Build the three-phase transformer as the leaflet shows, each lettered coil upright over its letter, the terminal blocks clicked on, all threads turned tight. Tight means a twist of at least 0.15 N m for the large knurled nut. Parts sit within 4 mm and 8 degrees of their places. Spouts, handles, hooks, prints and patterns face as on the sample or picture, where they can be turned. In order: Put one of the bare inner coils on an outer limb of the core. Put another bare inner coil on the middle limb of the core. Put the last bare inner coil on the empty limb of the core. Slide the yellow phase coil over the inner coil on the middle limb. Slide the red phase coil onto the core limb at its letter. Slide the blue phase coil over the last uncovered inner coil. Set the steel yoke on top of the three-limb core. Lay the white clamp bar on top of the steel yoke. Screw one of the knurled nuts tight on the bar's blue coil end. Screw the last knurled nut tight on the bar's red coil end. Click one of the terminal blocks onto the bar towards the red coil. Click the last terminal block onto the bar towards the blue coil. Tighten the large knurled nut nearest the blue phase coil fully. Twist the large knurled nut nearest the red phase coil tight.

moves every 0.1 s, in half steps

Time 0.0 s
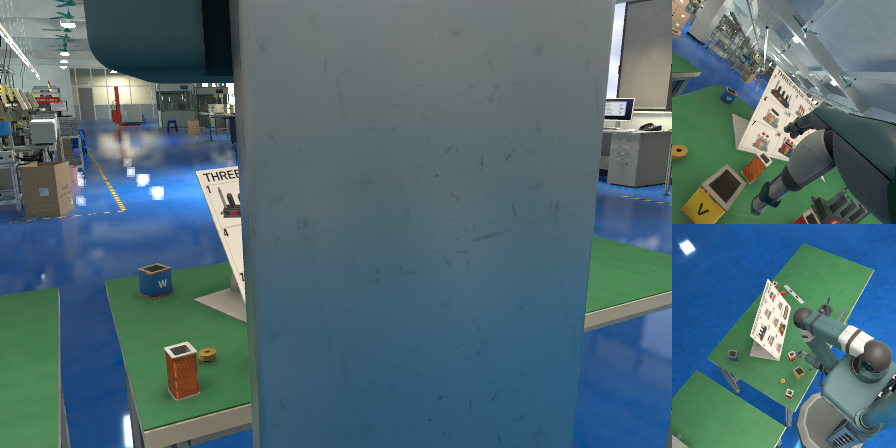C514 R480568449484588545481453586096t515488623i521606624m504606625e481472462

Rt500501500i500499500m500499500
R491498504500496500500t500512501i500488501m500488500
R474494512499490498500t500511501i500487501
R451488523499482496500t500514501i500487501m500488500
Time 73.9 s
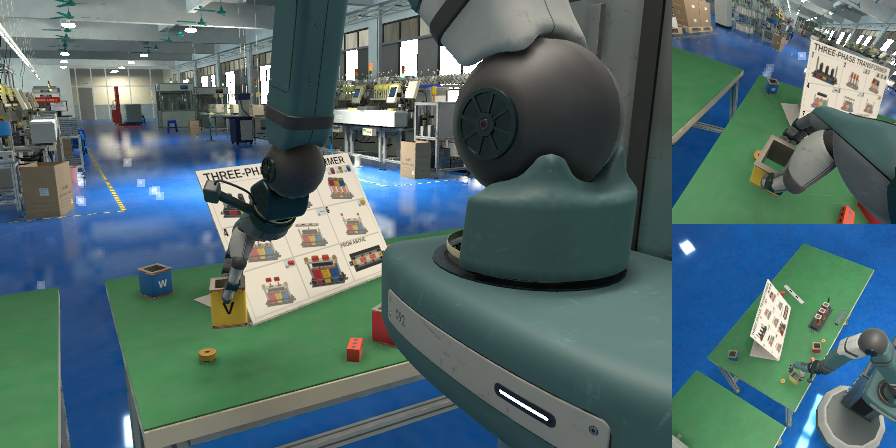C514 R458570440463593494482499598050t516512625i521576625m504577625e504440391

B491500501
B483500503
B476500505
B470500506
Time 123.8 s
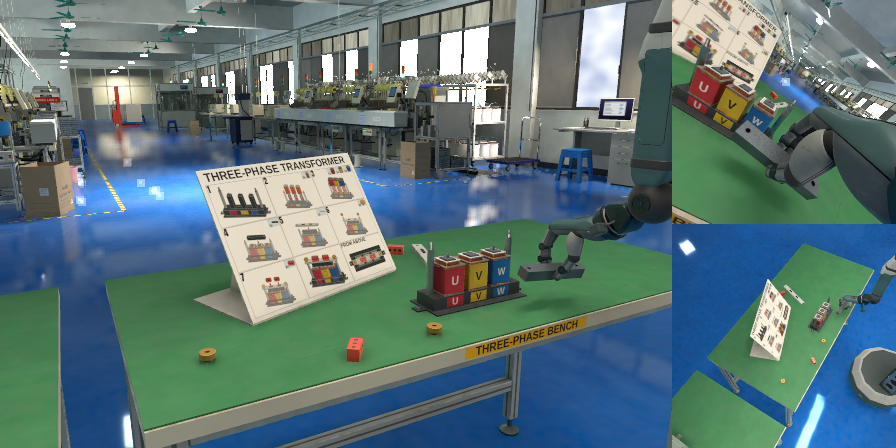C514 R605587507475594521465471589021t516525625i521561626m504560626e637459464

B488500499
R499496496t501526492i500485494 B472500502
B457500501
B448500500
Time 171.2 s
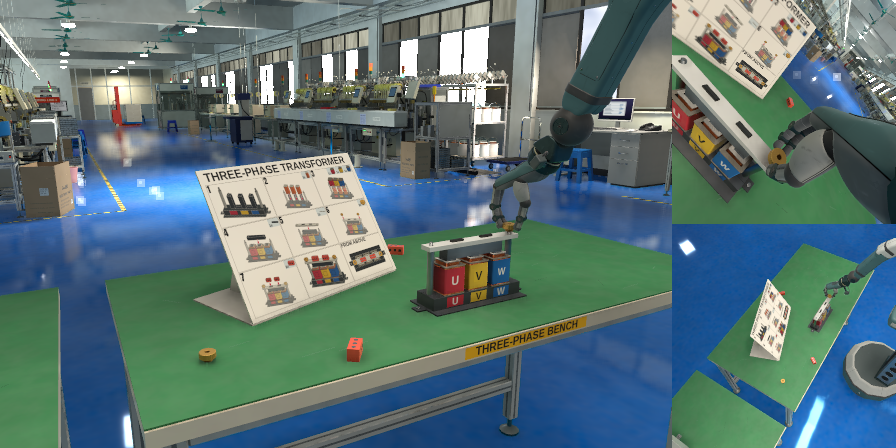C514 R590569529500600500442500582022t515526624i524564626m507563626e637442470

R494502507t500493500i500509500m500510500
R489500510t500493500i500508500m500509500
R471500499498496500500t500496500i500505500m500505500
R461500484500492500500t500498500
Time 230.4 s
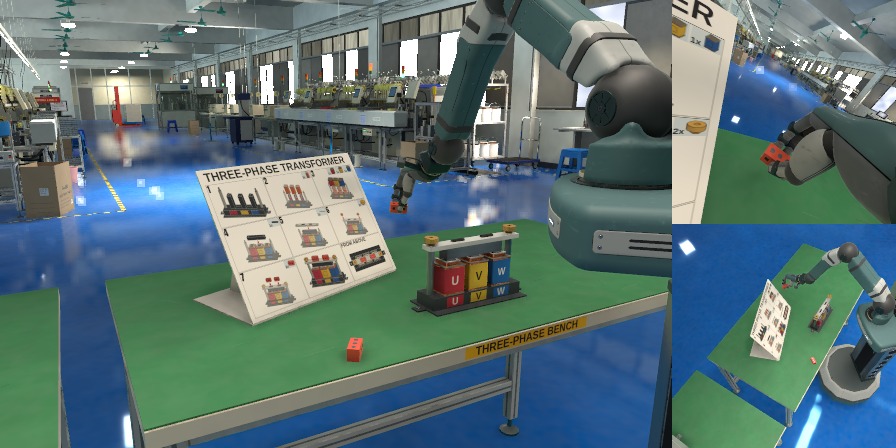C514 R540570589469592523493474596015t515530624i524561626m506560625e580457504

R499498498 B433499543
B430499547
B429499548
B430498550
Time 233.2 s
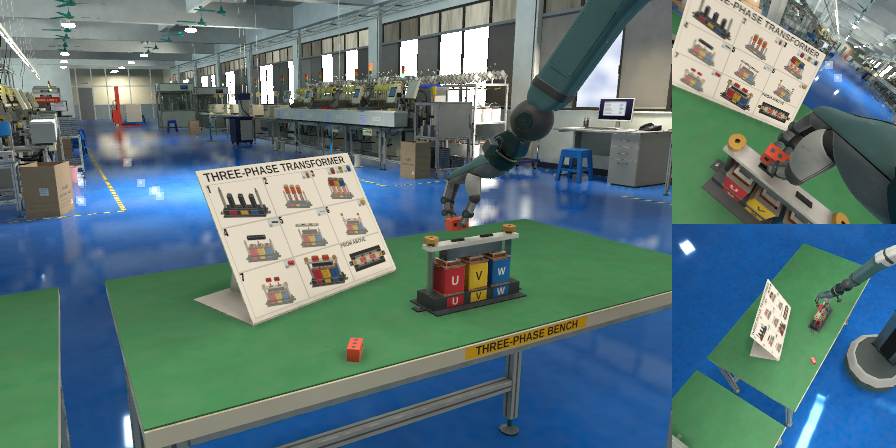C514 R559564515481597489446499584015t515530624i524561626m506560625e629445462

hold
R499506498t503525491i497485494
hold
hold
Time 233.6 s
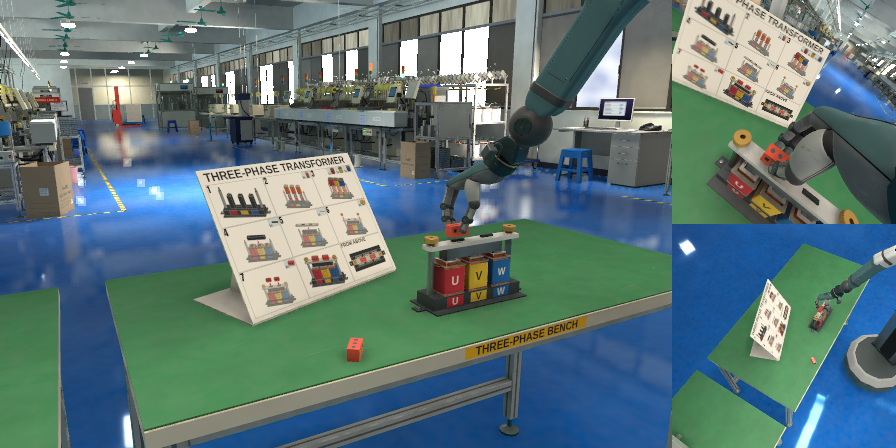C514 R559566514481597488447500585015t514530624i523561625m506560625e628446463

hold
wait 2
R502504500
R502510500
R502516500
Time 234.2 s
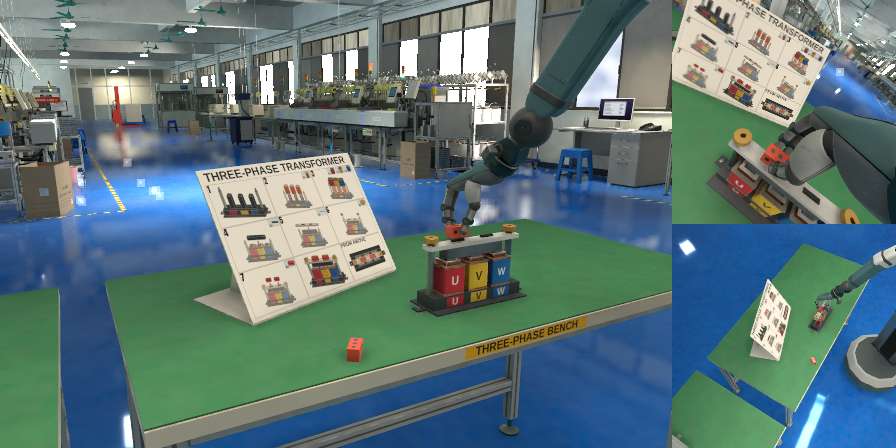C514 R559567514481597488447500585015t514530624i523561625m506560625e628447463

R502514500
R500510500501500502500
R500504500
R500502500500500500500
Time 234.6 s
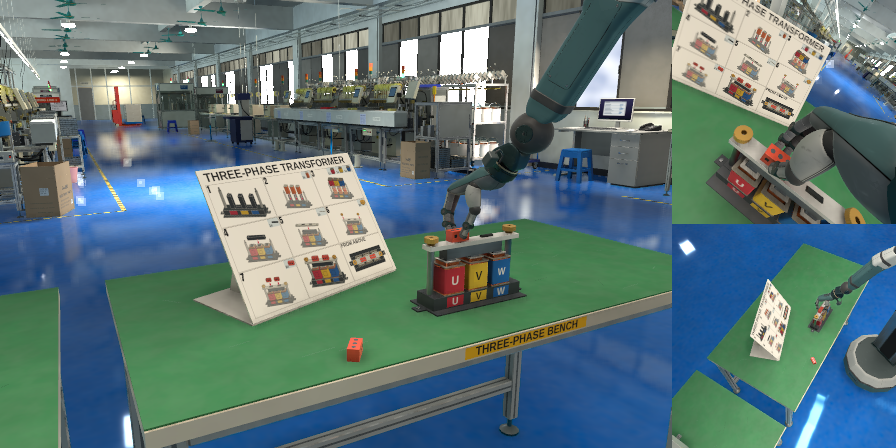C514 R559569514480597489447499585015t514530624i523561625m506559625e627448464

hold
hold
Rt504530488i498483494m500486493
R500508500t506538482i497479491m499482490
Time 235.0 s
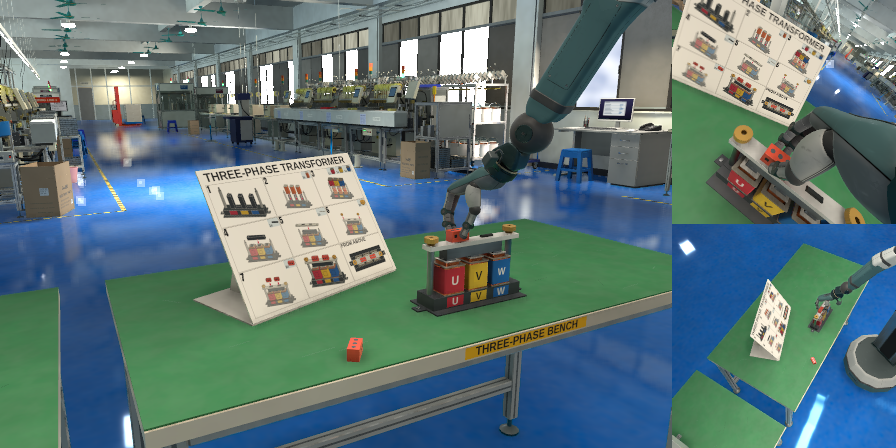C514 R559569514480597488447499585015t514530624i523561625m506559625e627448464

R500514500t506540481m499481490
R500518500i497478490
R502524500t506540480m504482490
R502530500t507541479i499480491m505484491
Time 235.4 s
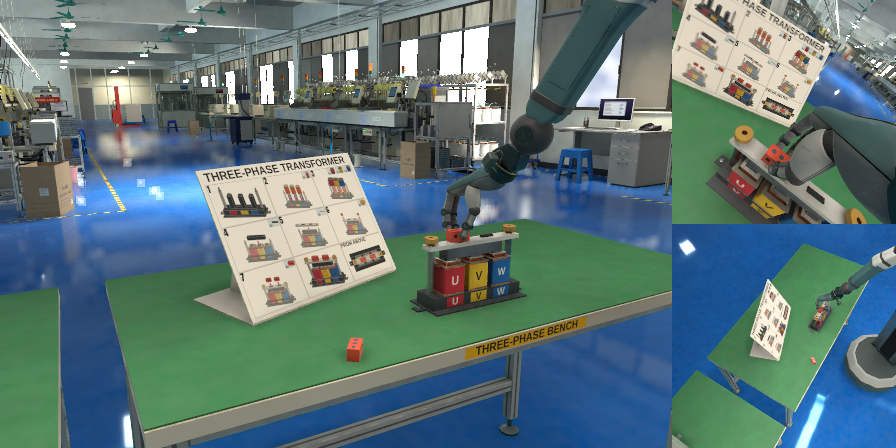C514 R559569514480597489447499585014t514530624i522560625m501557624e627448464

R502532500
R500532500
R498532500
hold
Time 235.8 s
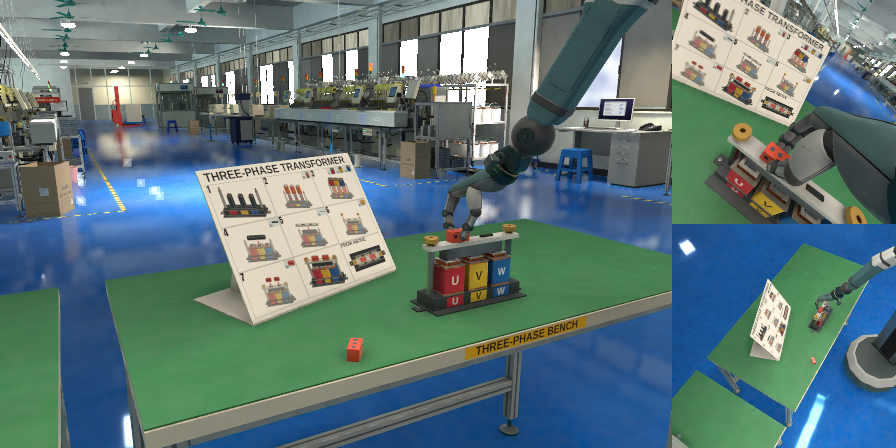C514 R560570514480597489447498585014t517530624i522560625m509558624e626449464

R497532497
hold
hold
R497528497
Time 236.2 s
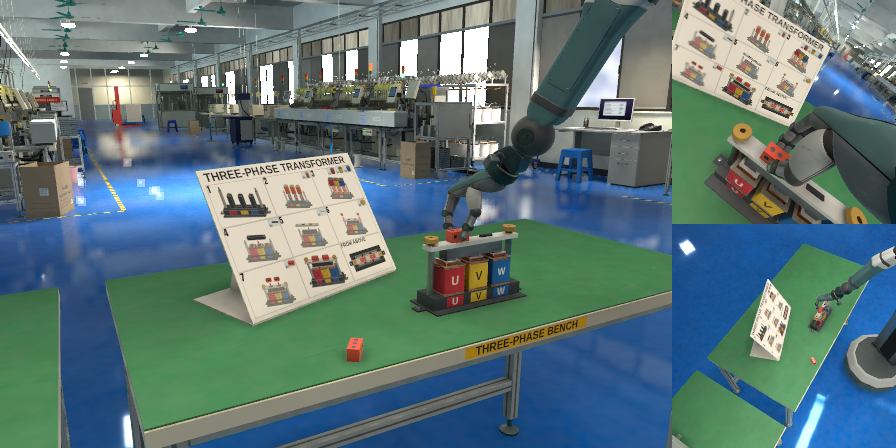C514 R560570514479597489447498585014t517530624i522560625m509558624e626449464

R497522497
R497516497
R497512497
R497506497
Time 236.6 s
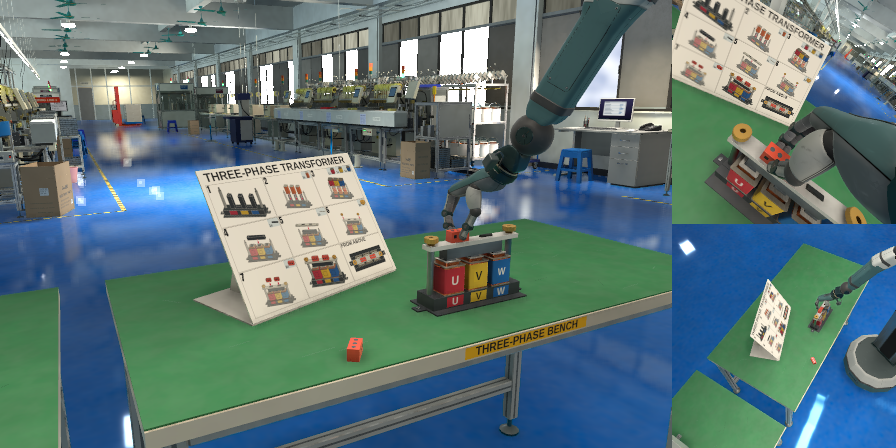C514 R560570514480597488447499585014t517530624i522560625m509559624e627449464

R497500497
R497498497
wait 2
R497498497t501522493i499489497m497491496
R497496497t500499500i500499500m500499500
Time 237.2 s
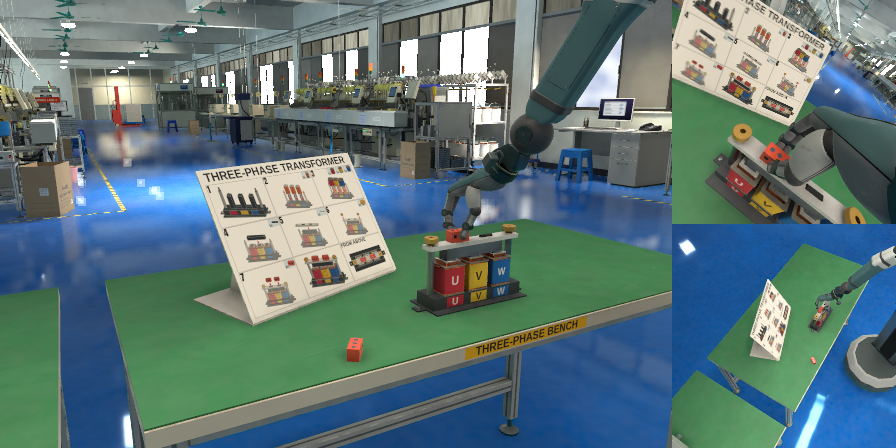C514 R560570514481597488447500585015t516530624i522561625m508559624e627448464

Rt500498500i500502500m501502500
R497494497t500496500i500504500m502504500
R499478496t500492500i500511500m501512500
R495460495501498502500t500485500i500518500m501519500
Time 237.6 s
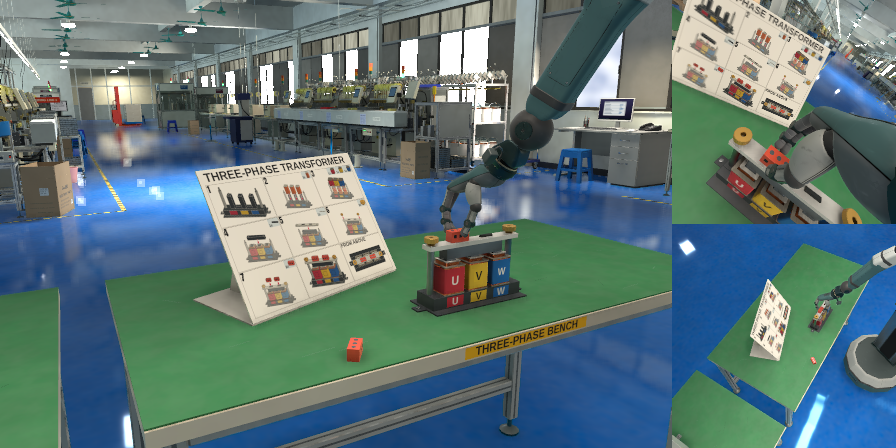C514 R559567514480597488447499585030t516523624i523569626m510567625e628447463

R471452482506494508500t499488500i501513500m499515500
R445454463513486514500t499494500m499508500
R424470443518480519500
R416488431520476519500m498500501
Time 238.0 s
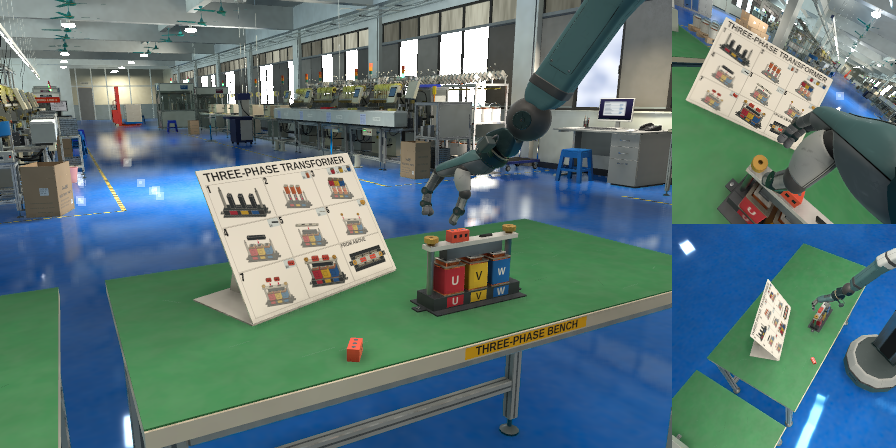C514 R550559508473596494440488579049t515515624i523579625m509579625e628444458

R416508425516476517500
R416520423511478513500m498500500
R421534422507478506500
R425542421502478500500
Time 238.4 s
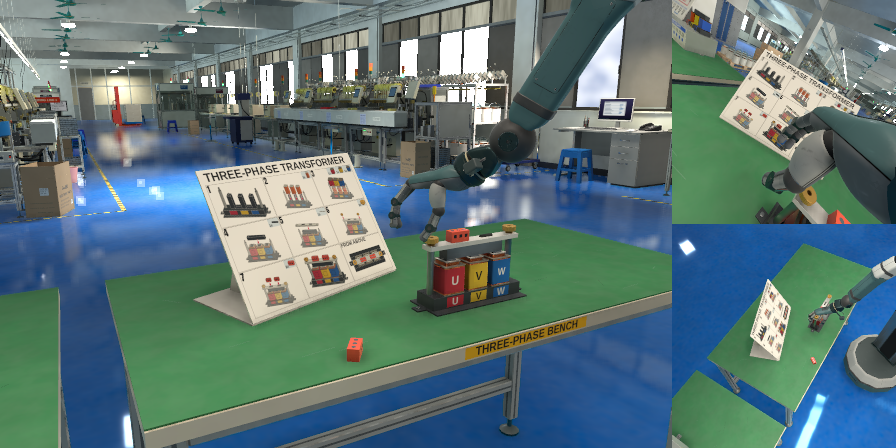C514 R531563491466594497428476565049t515515624i524579625m507579625e618449454

R427550422500480494500
R431554423498480491500
R435558424497482489500
R439560423495482486500
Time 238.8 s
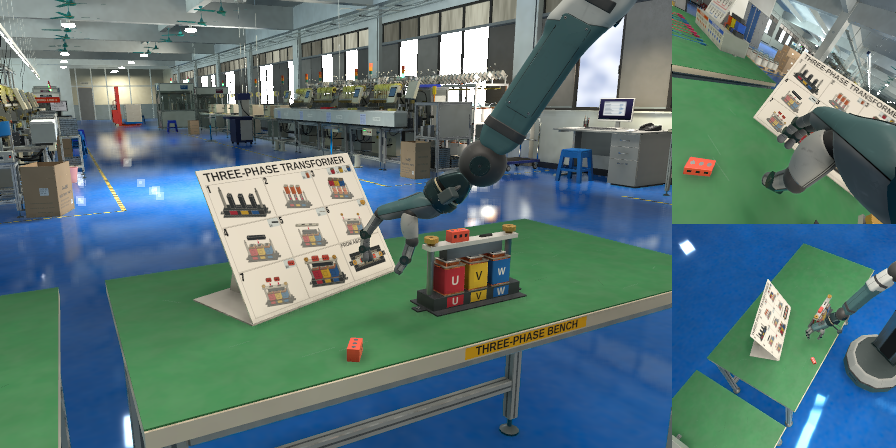C514 R517575476473596491419482555049t515515624i524579625m506579625e608459449

R444562422496482483500
R447562423496482483500
R455558427496484483500
R463552435498486485500
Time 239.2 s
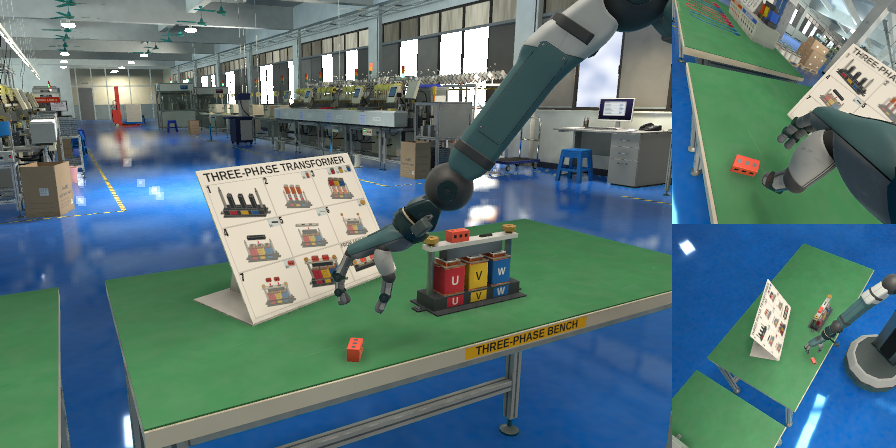C514 R508587461488598487411495545049t515515624i524579625m506579625e599470444

R474538450499490487500
R482526466498492491500
R492512483
R498504493
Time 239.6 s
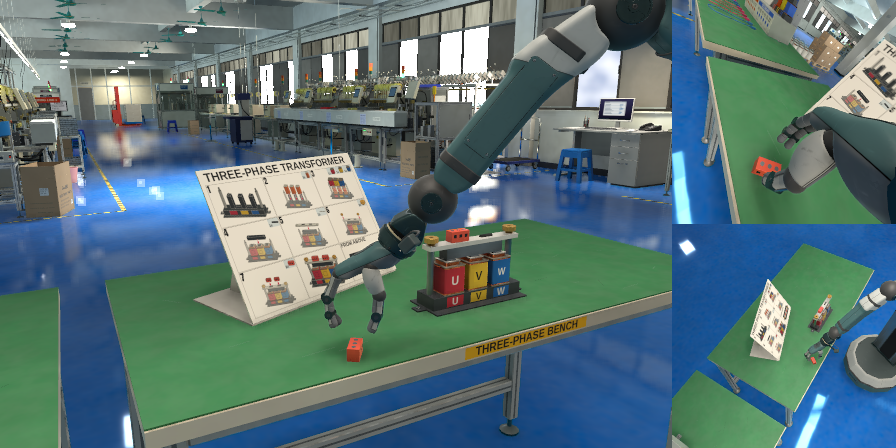C514 R505592455494599486409500541049t515515624i524579625m506579625e595477441

hold
R500500500
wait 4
R502512500t500505500i500495500m500495500
R501524502502498500500
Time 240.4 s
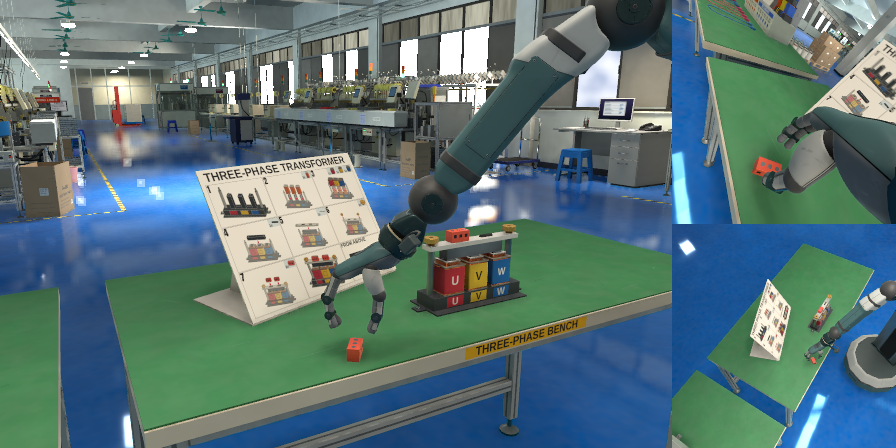C514 R505593455493599486409500541048t515515624i524578626m506578625e595477441

R501538502502498499500t500505500i500495500
R501542502t500504500i500495500m500495500
R504538501t500504500i500495500
R502524500t500504500i500495500m500496500
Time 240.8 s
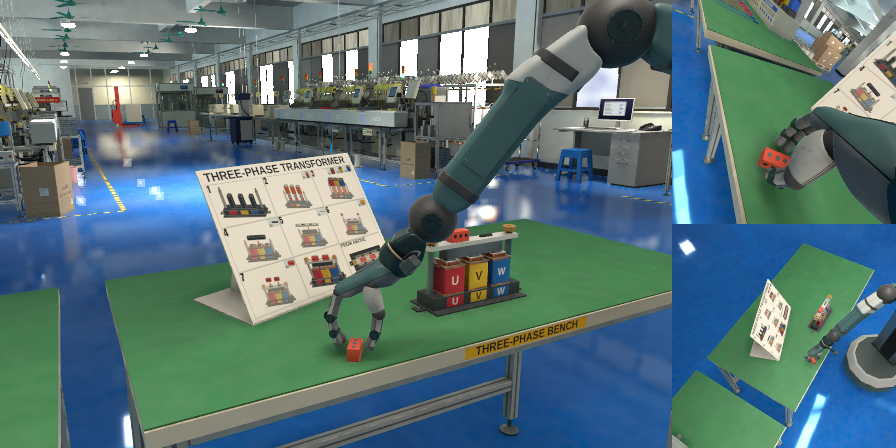C514 R505601455494599486409500540035t515521624i524571626m506571625e593483442

R500512500t500504500i500495500m500496500
Rt500504500i500495500m500496500
Rt500504500i500495500m500496500
Rt500505500i500494500m500496500
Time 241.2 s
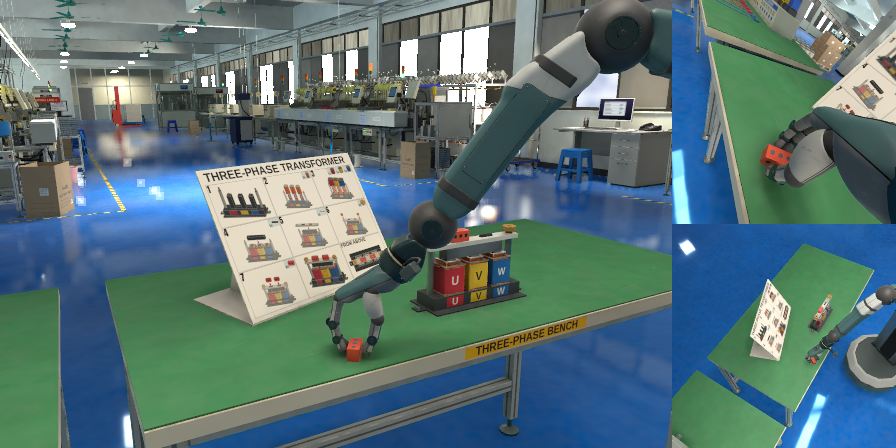C514 R505602455494599486409500540025t516526625i524565626m506567625e593484442

Rt500505500i500494500m500496500
Rt500505500i500494500m500495500
Rt499500500i500494500m500500501
Rt500509497i499495498m500497498
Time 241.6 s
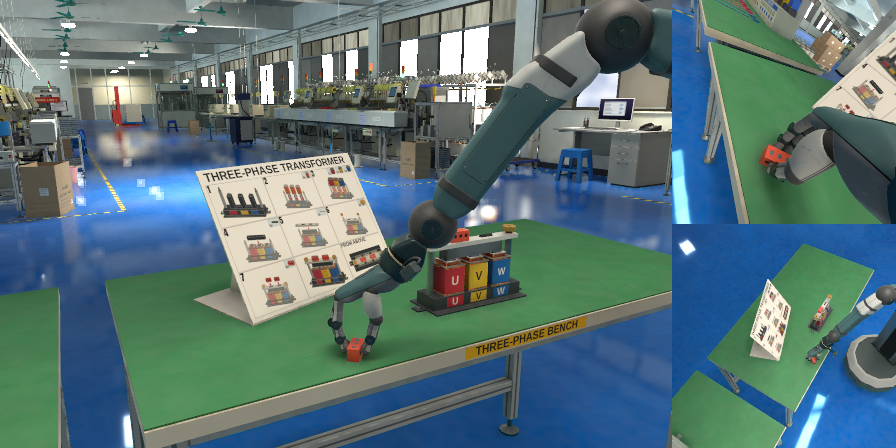C514 R505602455494599486409500540019t516528625i524559626m506563626e593484442

Rt501520493i498492496m499493496
Rt503528490i498489495m499489495
Ri498488495
Ri498487495m500489496
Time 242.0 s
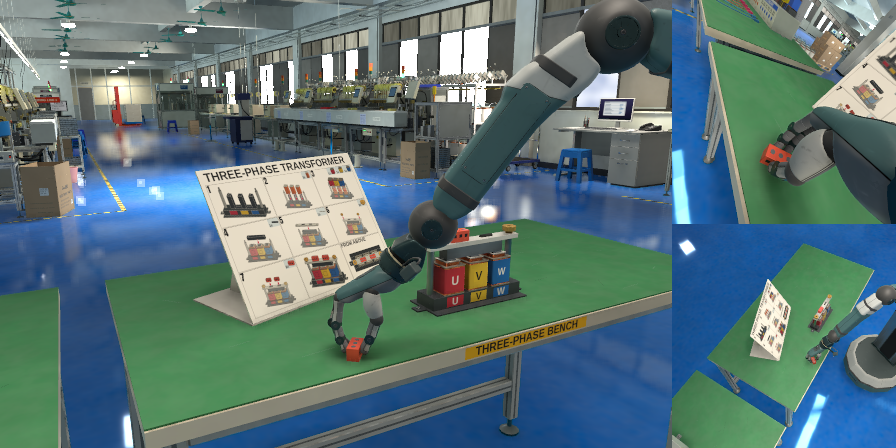C514 R505602455494599486409500540016t515531624i524560625m506563625e593484442

R500496500
R500482502
R502464507
R512442524500504506500
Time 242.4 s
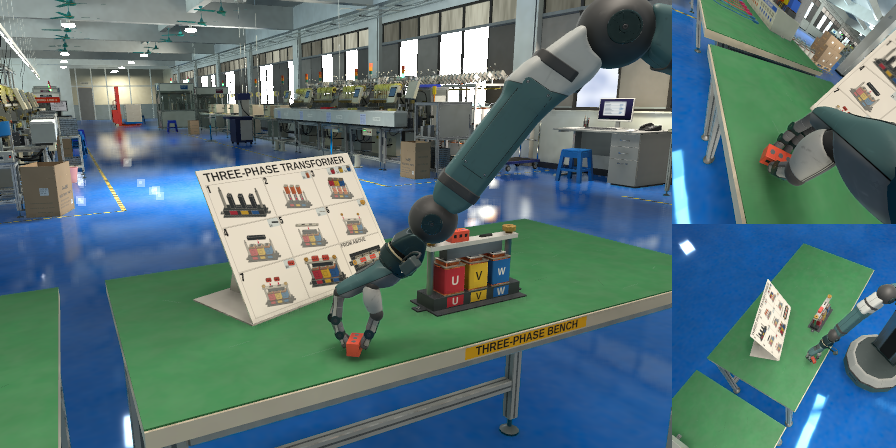C514 R505599456494599486409500541016t515531624i524560625m507563625e594481442

R526426544503508511500
R539426564504512516500
R549434576504516517500
R559452583505518520500
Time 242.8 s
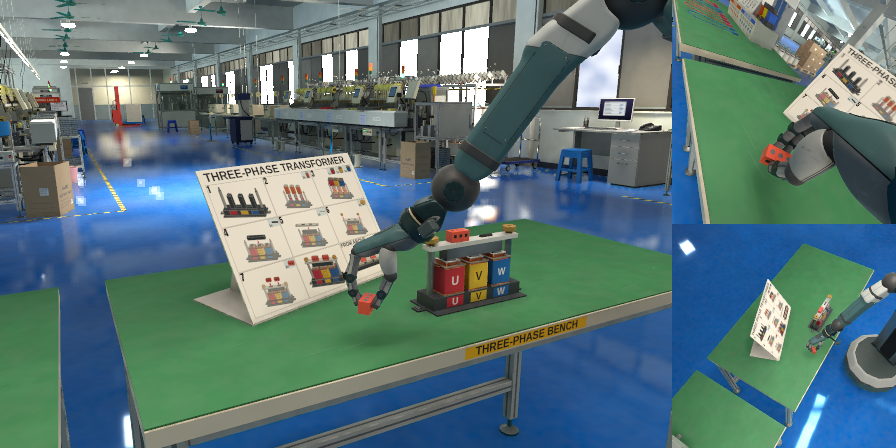C514 R512585467483598490413489548016t515531624i524560625m507563625e601468446

R567464587507518520500
R568480581509518521500
R562488572508516518500
R550496554507512514500
